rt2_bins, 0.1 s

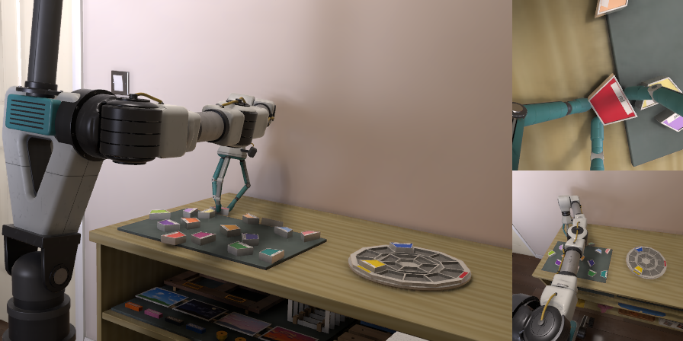R 673 57 20, -21 0 -98, -75 65 16, 34, tips 0 -15 198, 36 20 200, -12 6 198. Base. Camera -776 -1072 494, 80 56 -19, 58 -81 4

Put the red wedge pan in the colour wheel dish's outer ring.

0 128 127 138 128 128 128 227 128 128 128 128 128 128 128 128 128 128 128 128
